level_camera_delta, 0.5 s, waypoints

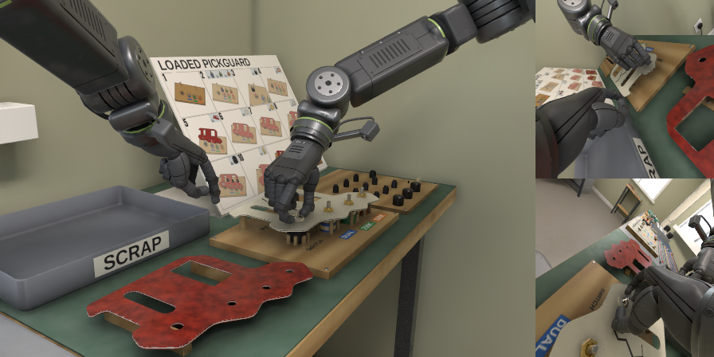R 42 242 652, -3 100 -3, -58 -4 -81, 13, tips 14 22 91, 14 57 92, 5 37 62, -8 33 55, -18 33 50. L -114 206 616, -11 99 8, -62 0 -78, 0, tips 28 -66 80, 24 -92 102, 5 -33 54, -8 -32 50, -19 -32 46. Base. Camera 273, 0 26 96, 100 -1 0

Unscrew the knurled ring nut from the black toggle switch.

R500501502498549502494t500503500i500497500m500500500r500500499l500500500 L499500500500500500501t500500500i500501500m500500500r500500500l500500500 B500500500
